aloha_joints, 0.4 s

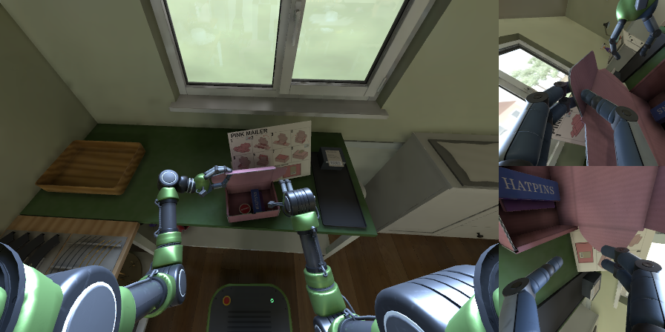R joints -14 -10 127 -5 -102 6, 511 -147 161, 82 5 -57, 56 10 82, 57, tips 0 -37 145, 12 36 147, -12 37 147. L joints 12 6 95 66 -102 -59, 548 83 238, 34 -92 19, -29 -30 -91, 0, tips 0 7 143, 12 -13 148, -12 -6 146. Torso joints 616. Base. Head 0 52. Camera 106 -1 855, 61 0 -79, 0 -100 0
[0.214, 0.112, 1.653, 1.147, -1.777, -1.025, 0.00, 0.000, 0.007, 0.143, 0.012, -0.013, 0.148, -0.012, -0.006, 0.146, -0.239, -0.172, 2.220, -0.090, -1.785, 0.105, 0.45, 0.000, -0.037, 0.145, 0.012, 0.036, 0.147, -0.012, 0.037, 0.147, 0.616, 0.000, 0.000, 0.000, 0.001, 0.909]

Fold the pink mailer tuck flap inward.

[0.200, 0.117, 1.734, 0.919, -1.728, -1.275, 0.00, 0.000, 0.001, 0.141, 0.012, 0.009, 0.138, -0.012, 0.002, 0.142, -0.181, -0.209, 2.227, -0.188, -1.644, -0.283, 0.45, 0.000, -0.038, 0.145, 0.012, 0.036, 0.147, -0.012, 0.037, 0.147, 0.616, 0.000, 0.000, 0.000, 0.001, 0.909]
